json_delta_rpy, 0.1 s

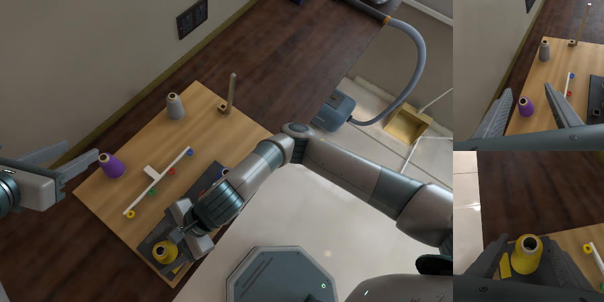R 511 192 99, 17 64 -75, 97 -26 0, 74. L 759 162 286, 36 -61 -71, -86 -50 0, 60. Base. Camera 408 118 791, 24 -33 -91, -72 -69 6

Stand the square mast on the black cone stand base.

{"right": {"position": {"x": -0.3, "y": -3.6, "z": 9.6}, "rotation": {"roll": -0.1, "pitch": 0.2, "yaw": -0.5}}, "left": {"position": {"x": -0.8, "y": -10.4, "z": -0.3}, "rotation": {"roll": 0.0, "pitch": 0.0, "yaw": -1.1}, "grip": 0.23}}
